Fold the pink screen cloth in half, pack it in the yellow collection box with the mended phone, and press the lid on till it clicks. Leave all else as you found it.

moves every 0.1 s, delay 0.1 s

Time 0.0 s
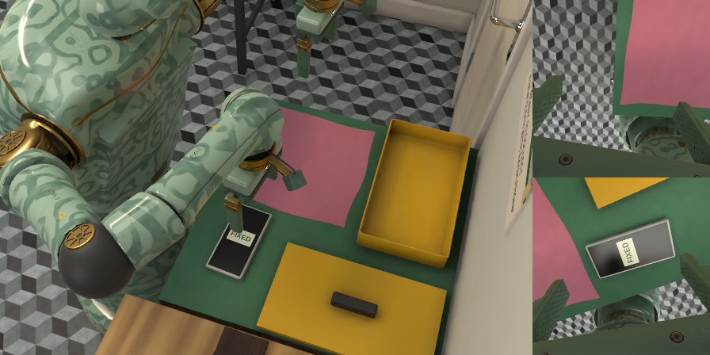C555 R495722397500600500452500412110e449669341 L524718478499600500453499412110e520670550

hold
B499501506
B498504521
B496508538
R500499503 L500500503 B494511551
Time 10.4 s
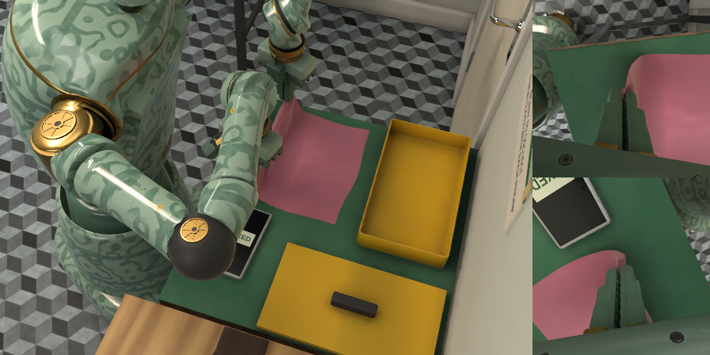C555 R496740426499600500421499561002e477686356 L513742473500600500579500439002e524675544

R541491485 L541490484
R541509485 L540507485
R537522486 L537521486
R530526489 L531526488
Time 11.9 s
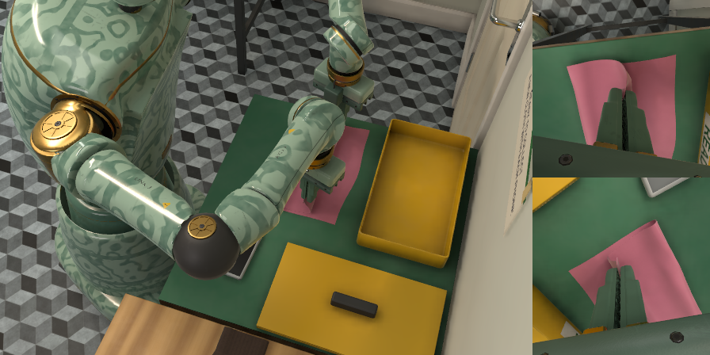C555 R520749417500600500421500561002e479690357 L536750464500600500579500439002e527680534

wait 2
R506503498 L505504498
R512508496 L511508496
R514510495 L514509496
R514509495 L514508496
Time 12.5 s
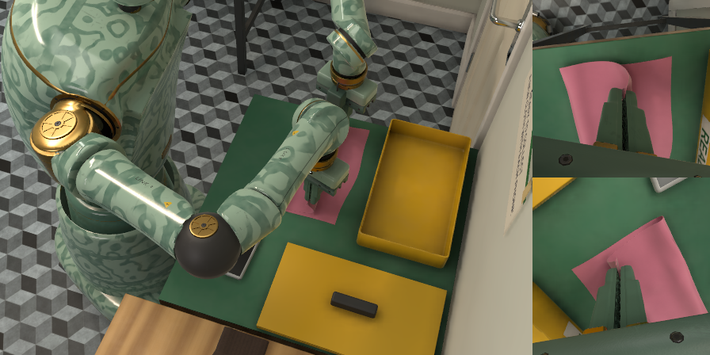C555 R523751416500600500421500561002e480691358 L539753463500600500579500439002e527682532

R513509495 L513508496
R512508496 L512508496
R508505498 L507505497
hold
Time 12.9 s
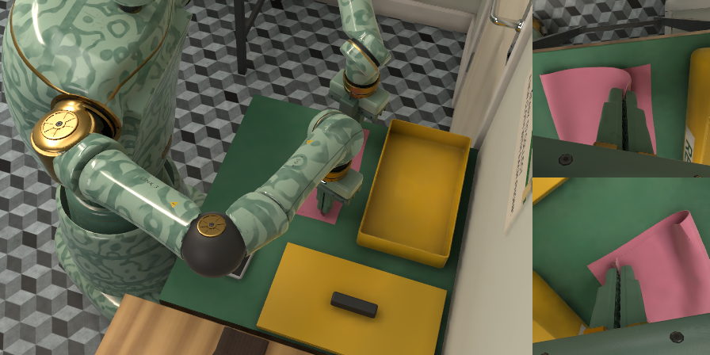C555 R529755414500600500421500561002e482693360 L545756461500600500579500439002e528685530

hold
R499500500500500500532 L499499501500500500532
hold
L500500500
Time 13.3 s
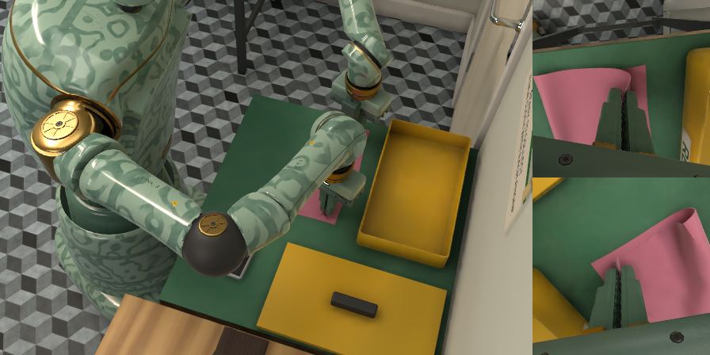C555 R529755414500600500421500561031e482693360 L545756461500600500579500439031e528684530

hold
R499497500 L499498500
R499488501 L498488501
R496478502 L495478502
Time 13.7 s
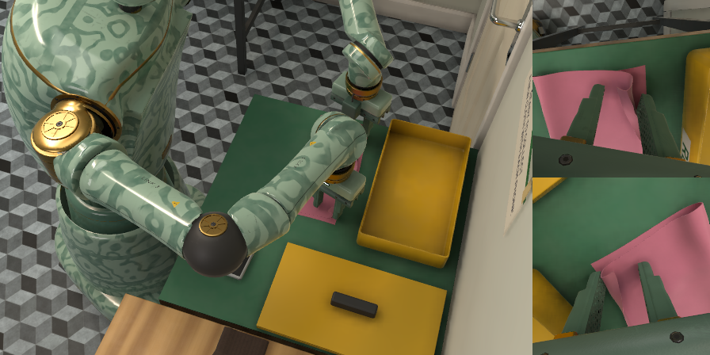C555 R529754414500600500421500561034e481692360 L545756461500600500579500439034e528683530

R489476504 L488476504
R480481507 L479481507
R469489512 L469490512
R462496515 L462497515
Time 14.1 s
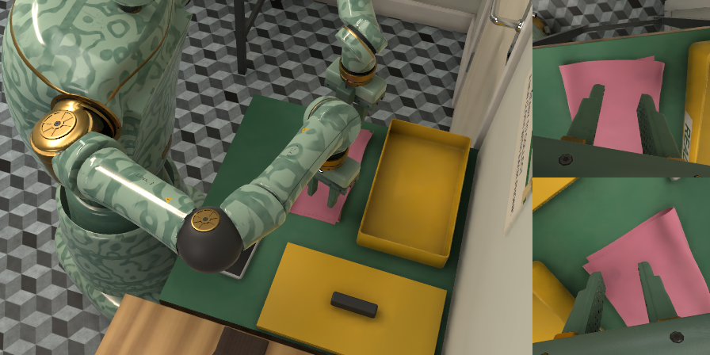C555 R523746417500600500421500561034e479688358 L539747463500600500579500439034e526679535

R465499513 L465500514
R473500510 L473501510
R485501506 L485501505
R495500502 L495500502
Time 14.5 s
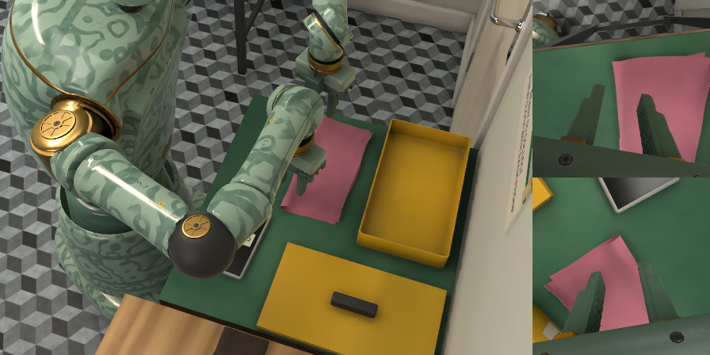C555 R510745422500600500421500561034e478688357 L525747468500600500579499439034e525678540

hold
hold
R497510496 L503510501
R496520492 L507520502
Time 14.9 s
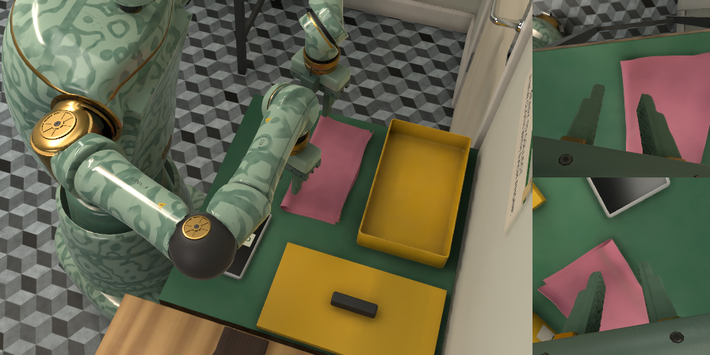C555 R509746422500600500421500561034e477689356 L525747469500600500579500439034e526679540

R497521493 L507521501
R498518497 L503517501
R498516500 L501516501
R499515500 L500515500
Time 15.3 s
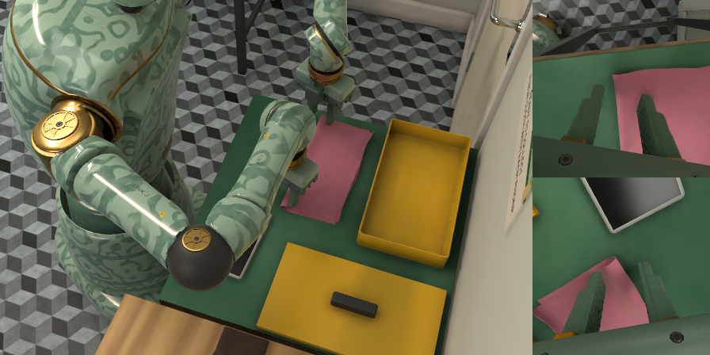C555 R509754419500600500421500561034e477693354 L527755469500600500579500439034e527683540

R500509500 L500509500
R499503500 L499503500
hold
hold
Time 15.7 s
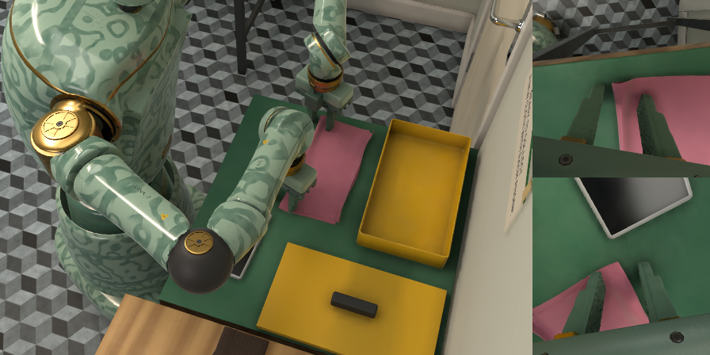C555 R508757419500600500421500561034e477695354 L527760469500600500579500439034e527685539

R499502500 L500501500
L500502500
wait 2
R500501500500500501494 L500502500500500500494
hold
R499501500500500500494 L499502501501500501494
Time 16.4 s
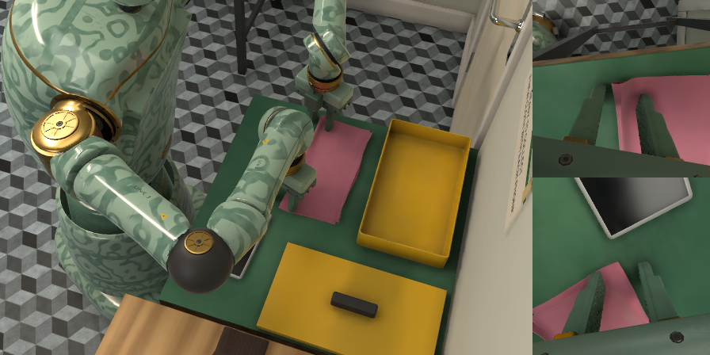C555 R509757419500600500421500561028e477695354 L528760469501600500579499439028e527686539

hold
R499501500501500501494 L499502501500500500494
hold
R498501500500500501494 L499502501500500501494
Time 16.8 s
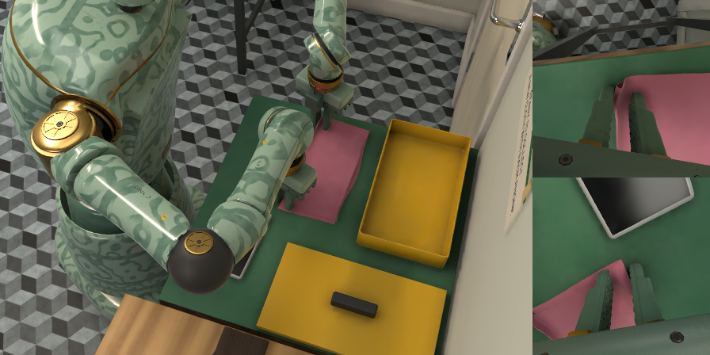C555 R509757419500600500421500561018e477695354 L528760469501600499579499439017e527686539

hold
R499502501500500500496 L499502501501500500496
hold
R499502500500500501497 L499502501500500501497
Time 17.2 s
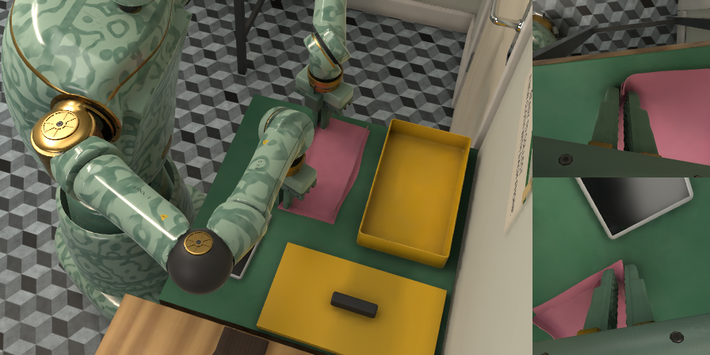C555 R508757419501600500421501561009e477695354 L527760469501600500579499438007e527685539

hold
R500502500500500500497
L499502502501499500500
L499502502501499500497
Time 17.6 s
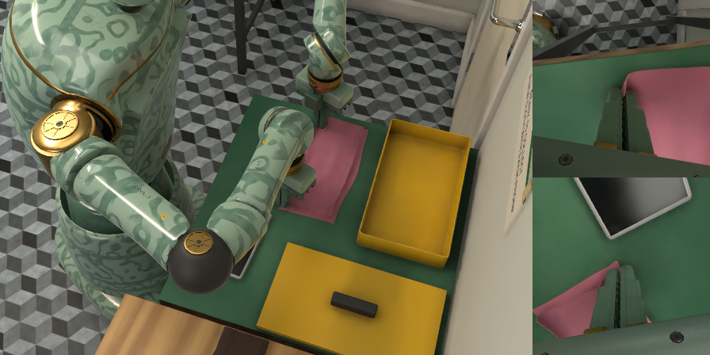C555 R508757419500600500421500561002e477695354 L527760469500600499579499439002e527686539

hold
hold
R500502499500500501504 L499502501501500501504
hold
hold
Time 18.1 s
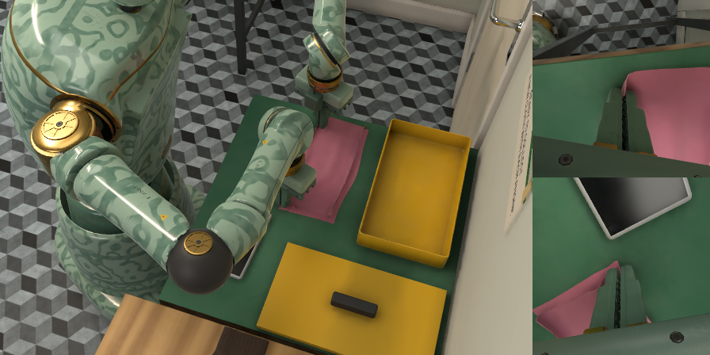C555 R508757419500600500421500561002e477695354 L527760469500600500579500439002e527686539

hold
hold
R504489498 L503489500
R508477497 L507477499
R511470496 L510470497
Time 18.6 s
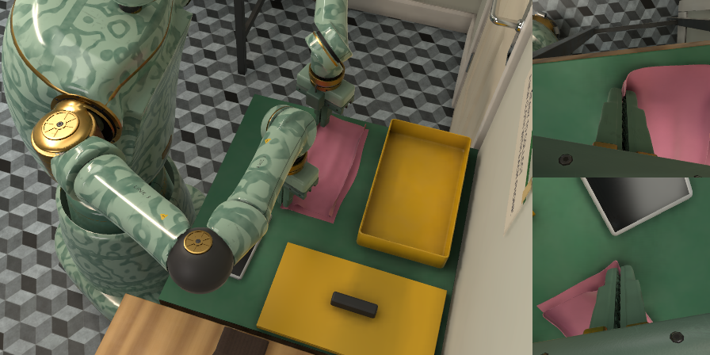C555 R510754419500600500421499561002e477694354 L529757469500600500579500439002e527685539

R514469494499501499500 L512468495500500499500
R520469491499500498500 L519468492499500498500
R526470489498499496500 L524469489499499496500
R530471487498499495500 L527471487499498495500
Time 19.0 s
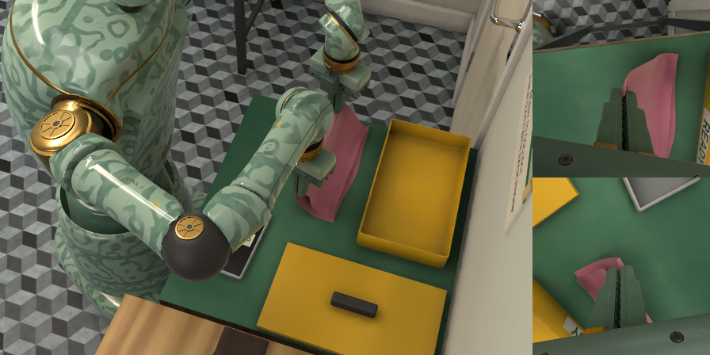C555 R517741416502600500421502561002e476686355 L536743466501600499579498439002e525677538

R533472485498499495500 L530471487498499494500
R534473485498498495500 L530471487498499494500
R532473487498498495500 L529473487498499495500
R527477489498499495500 L524477489498499496500
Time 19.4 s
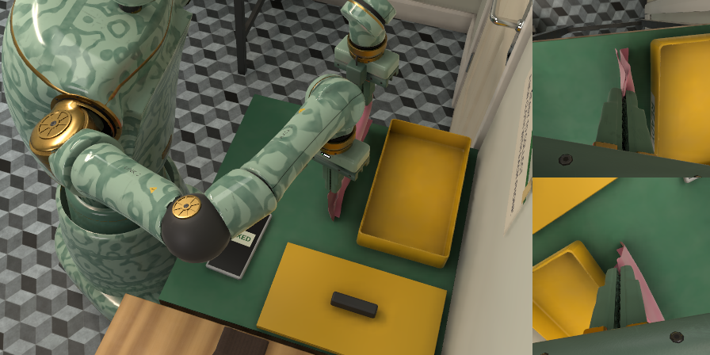C555 R533727409509600497419509558002e477677359 L550730459510599497580490441002e524670530

R520483491498500496500 L518482491499499496500
R511490495 L510490495
hold
hold
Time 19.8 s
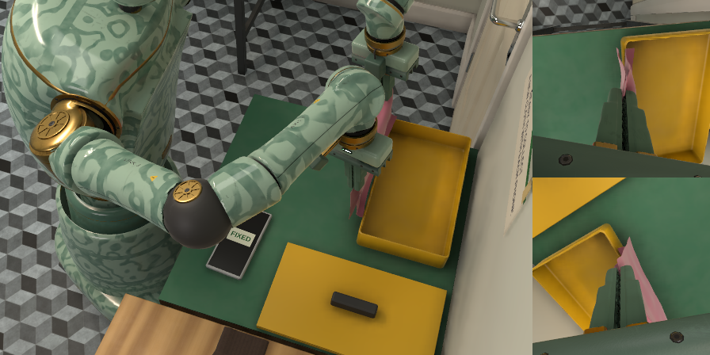C555 R539723406513599496420513558002e477675361 L556725457513599496580487442002e523668527

hold
hold
hold
hold
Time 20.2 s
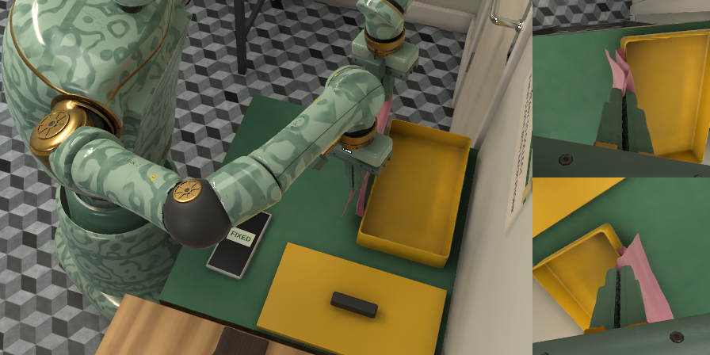C555 R539723406513599496420513558002e477674361 L556725457513599496580487442002e523668527

hold
hold
hold
hold
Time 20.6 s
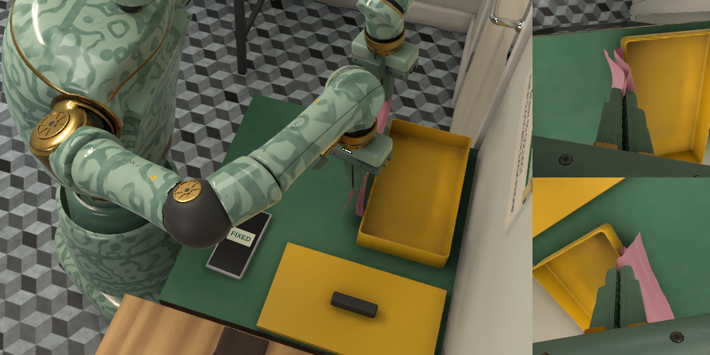C555 R539723407513599496420513558002e477674361 L556725457513599496580487442002e523668527

R502501499500499499500 L502500500
R513506495499499497500 L514505496499500497500
R526512491498500495500 L527512491498500495500
R534519489498500494500 L534518488498500493500
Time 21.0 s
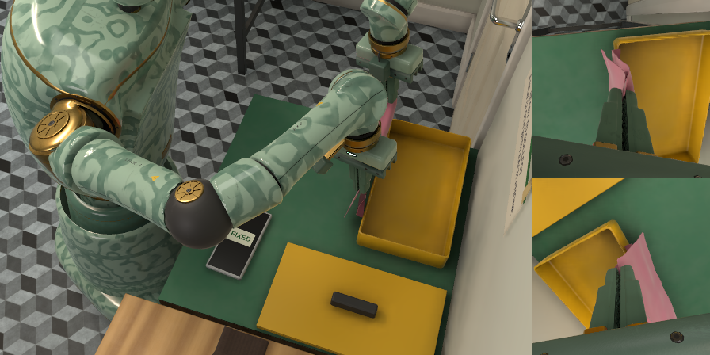C555 R544725405516598494420517558002e479676362 L561728455516599495580484442002e524671525

R536522488498500493500 L536521488497500492500
R531524489498500493500 L533523489497500493500
R527526491498500494500 L528525491498500494500
R524528492498500494500 L525528492498500494500
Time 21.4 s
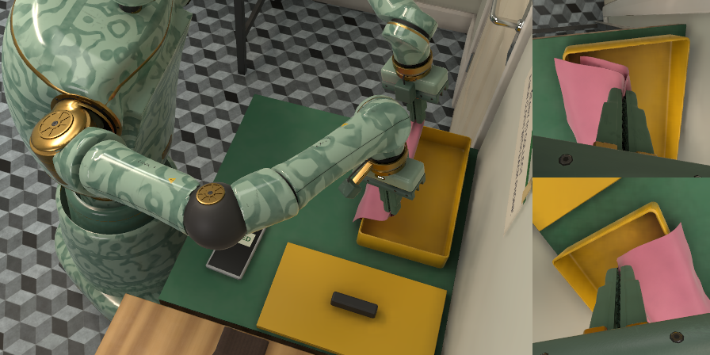C555 R559736400525597492422525557002e484684365 L575738450525597492578475443002e527679518

R522529493498500494500 L523529493498500494500
R519526494499500495500 L521526493498500495500
R517522494499500496500 L519521494499500496500
R516518494499500496500 L517517494499500496500
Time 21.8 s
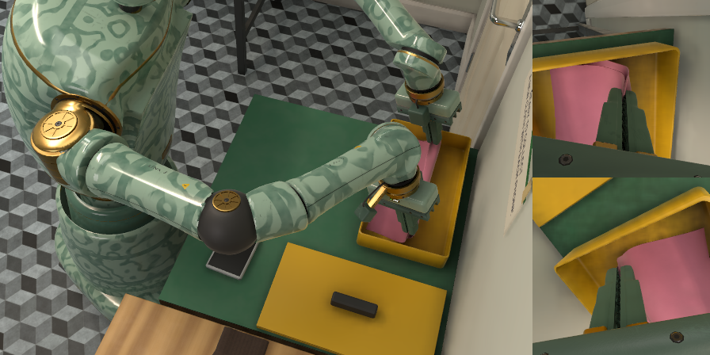C555 R568748397531595490424531557002e487692368 L585750447531595490577469444002e528688513

R516516495499500496500 L516515494499500496500
R516514495499500497500 L516514495499500497500
R514513495499500497500 L514513495499500497500
R508508498499500498500 L509507497
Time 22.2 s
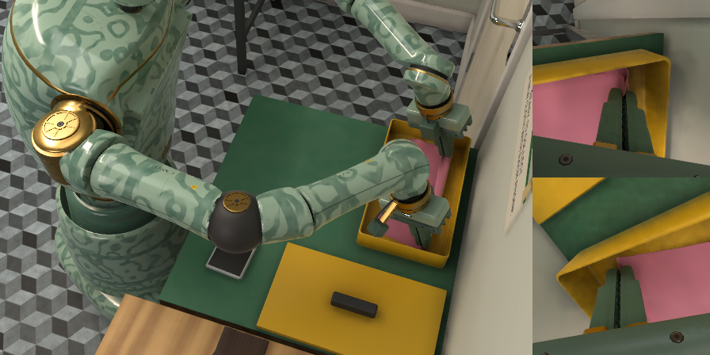C555 R575754394535593489425535556002e489697371 L591757445534593489575465444002e527694507

hold
hold
hold
R499500500500500500518 L499499500500500500518
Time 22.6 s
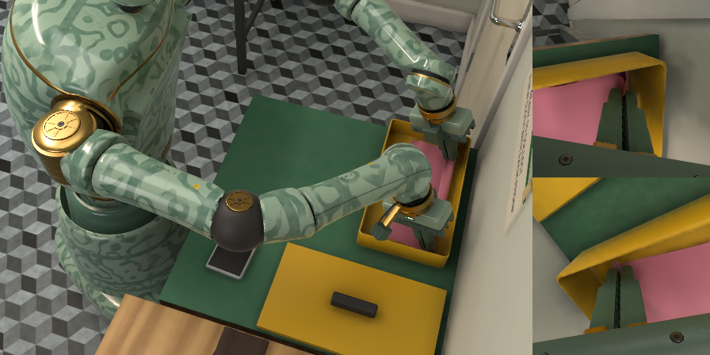C555 R575755394535593488425536556002e490697372 L592757445535593488575464444002e527695506

hold
hold
L500500500
R499501500 L499498500
R495489501500500500500 L495485502500500499500
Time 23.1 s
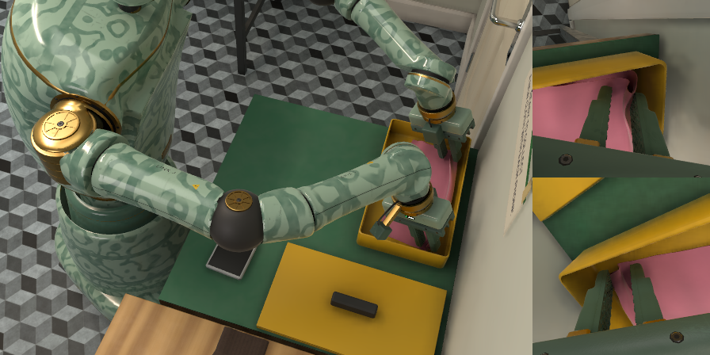C555 R575754394536593488425536556019e489697372 L592757445535593488575464444020e527694507

R489474503500500499500 L490470504499500498500
R481463505500500498500 L483462505499502497500
R473466506500499499500 L476463506501505497500
R461478505502497502500 L470469506505513495500
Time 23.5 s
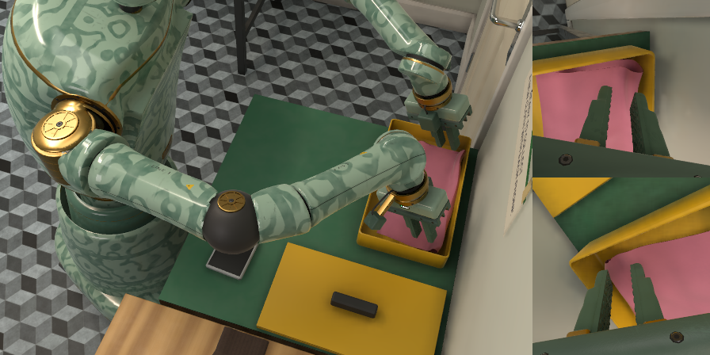C555 R569743396537592488426537556020e485689365 L587745446539591487572461443020e527684516

R449489506505495505500 L464474506509523493500
R443495506506495507500 L459477507511528493500
R442499506506495507500 L456479507511528493500
R443500506506495507500 L455480507511528493500
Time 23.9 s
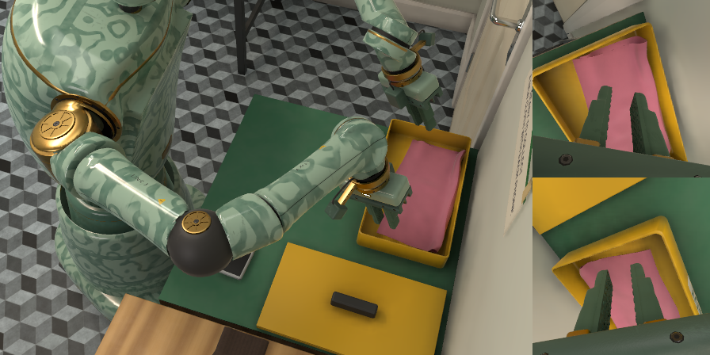C555 R548739398532595496420529553020e473686352 L571733449544589484544463418020e525672527

R442500506506495508500 L455480506511529492500
R442500506506494508500 L455480506511529492500
R442500506506494508500 L455481506512529493500
R442500506506495507500 L455481506512528493500
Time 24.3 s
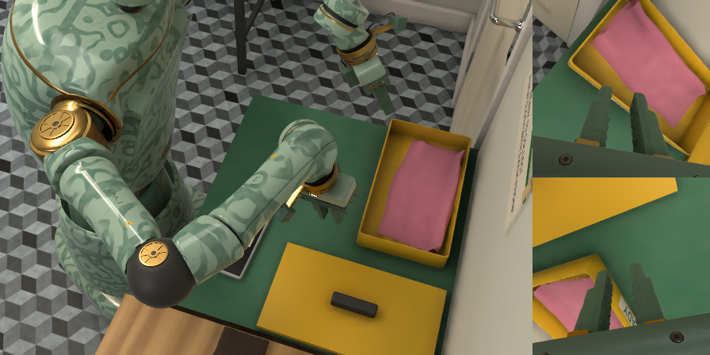C555 R523739401523597506414517547020e460687342 L552724451547586477500474403020e519662535

R442500505506495507500 L455480506511528493500
R444499505505495507500 L456480506511528493500
R448500506505495507500 L459482505511526493500
R460500505504496506500 L468486504508520495500
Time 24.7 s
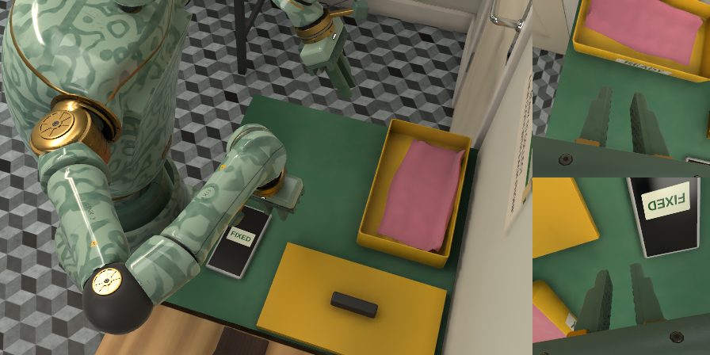C555 R499739403514598515409506542020e447690336 L533715454546584471458492409020e513654541

R473500503503497504500 L478491503505514497500
R486500501 L489496501503507499500
hold
R499499500500500501500
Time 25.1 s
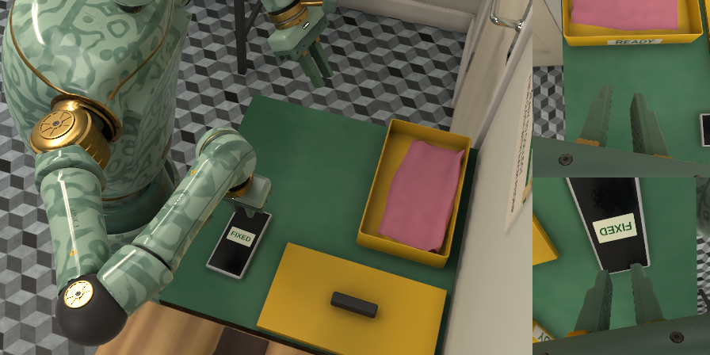C555 R490740404509598519408501539020e443691334 L525712455545584469443500418020e511652542

R500499501500500501500 L500500501500500500500
hold
R499501499500500500540 L499499500
R496509493500500500540
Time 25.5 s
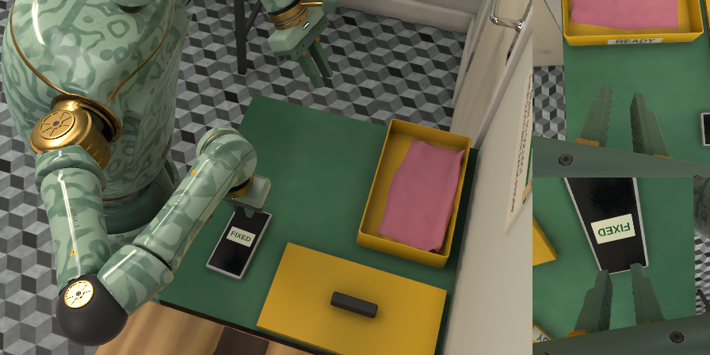C555 R489739404508598519408500539020e443691334 L526712455545584469443500418020e511652542

R494518488500500500540
R494522488500500500536
R495522490
R497519494
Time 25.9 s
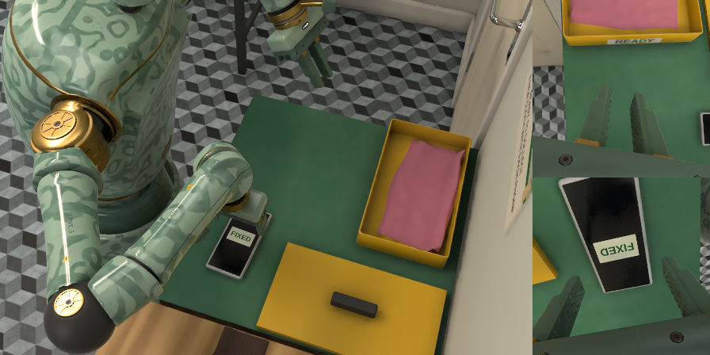C555 R487747399508598519408500539096e437695332 L525712455545584469443500418020e511651542

R498517497
R499516499
R499516500
R499509500
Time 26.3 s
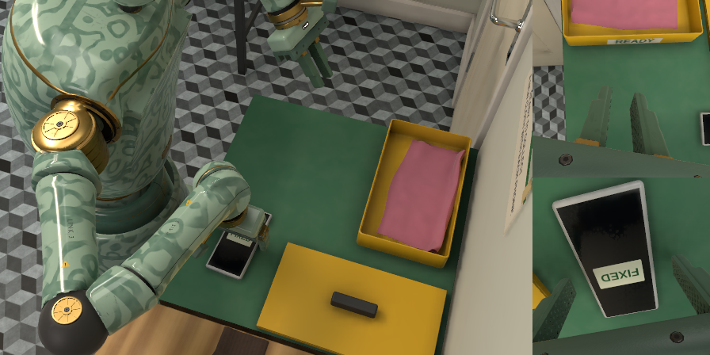C555 R487755398508598519408500539096e436698332 L525712455545584469443500418020e511651542

R500502500
hold
hold
R500500500500500500460
R499500500500500500460
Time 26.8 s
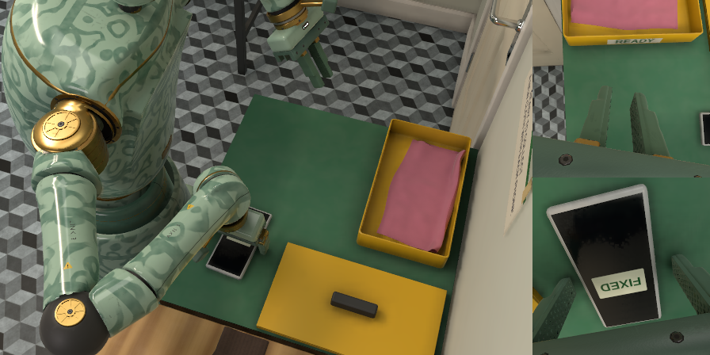C555 R487757398508598519408500539096e436699332 L525712455545584469443500418020e511651542

R499499500500500500460
R499499500500500500490
R500499500500500500490
R500499501500500500490
hold
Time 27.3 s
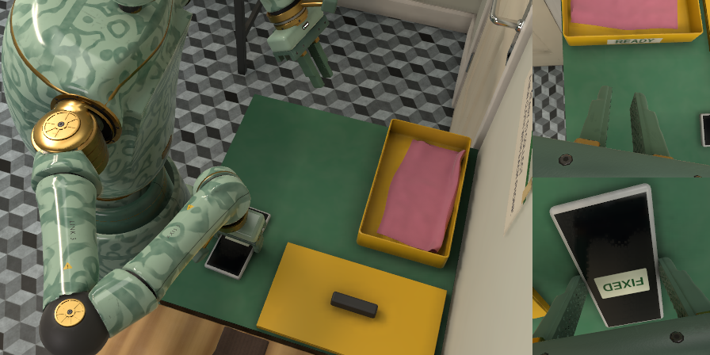C555 R487757398508598519408500539071e436699332 L525712455545584469443500418020e511651542

hold
R499499500
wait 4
R500499500
hold
hold
R500483500
R502467500
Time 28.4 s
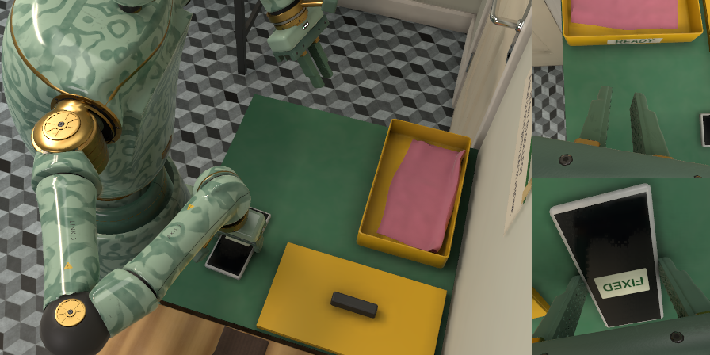C555 R487754398508598519408500539071e436698332 L526712455545584469443500418020e511651542

R505459501
R511460502
R528472506e526483508
R545487510500499500500
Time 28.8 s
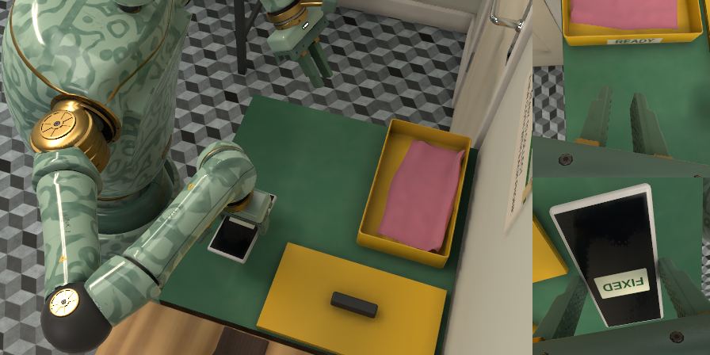C555 R493739399508598519408500539071e442691334 L525712455545584469443500418020e511651542

R553496512500498500500
R554499513
R554499513500499499500
R555500512500498499500
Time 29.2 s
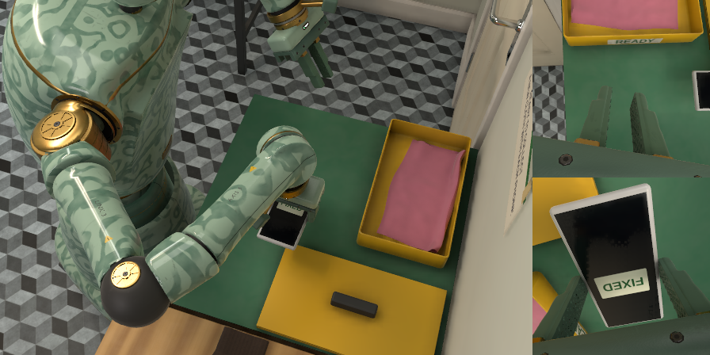C555 R514738404506598520407499537071e457689340 L525712455545584469443500418020e511652542

R555500512
R555500512500499498500
R555500512500498498500
R555500512
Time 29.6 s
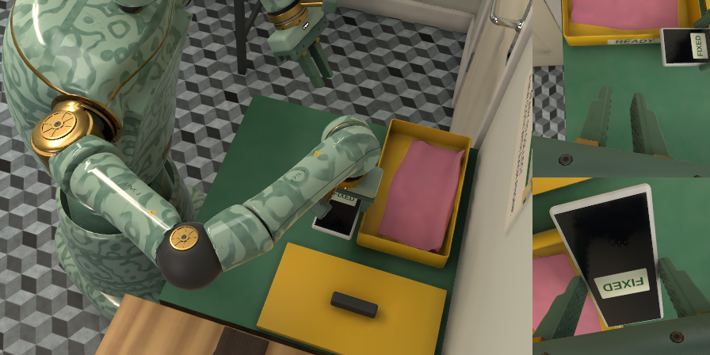C555 R541738410506598520406499534071e478688357 L525712455545584469443500418020e511651542

R555500512499499499500
R553502512499499499500
R544508510
R533513507
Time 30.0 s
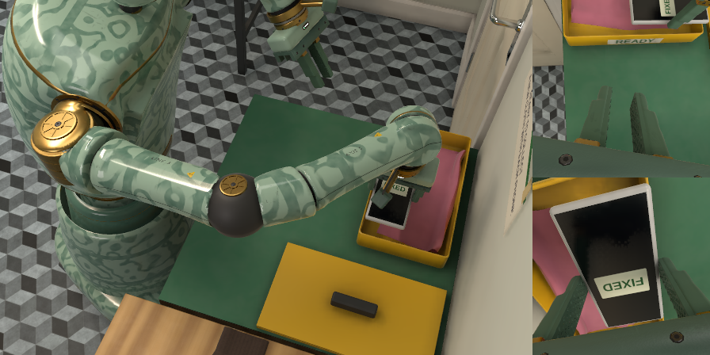C555 R563739415505598520405498532071e492689378 L526712455545584469443500418020e511651542

R518510503
R506504500500499499500
hold
hold
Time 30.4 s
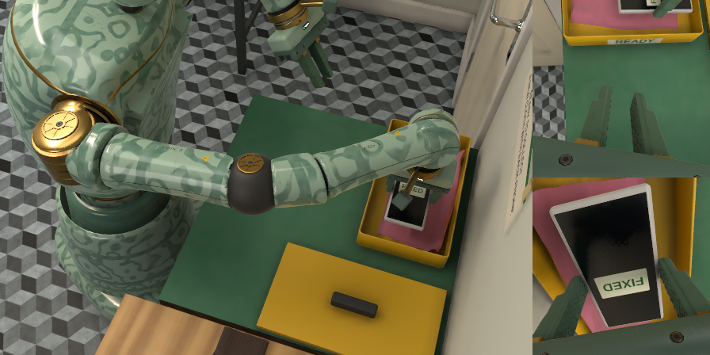C555 R568742415506598520405500532071e494691384 L526712455545584469443500418020e511652542

hold
hold
R499510500
R499521501
R499524500
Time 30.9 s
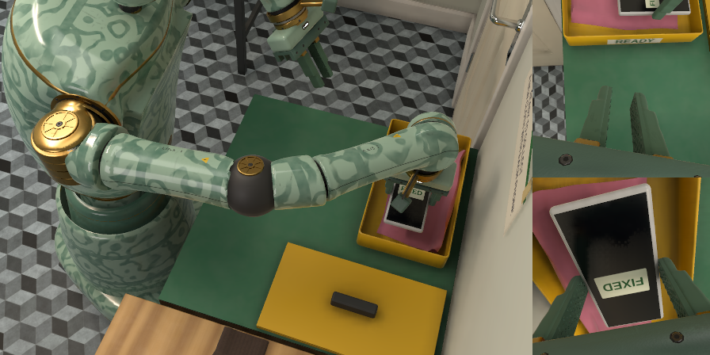C555 R568747416506598520405499532071e495694384 L525712455545584469443500418020e511652542

R499520500
R499516500
R499512501
R499507501
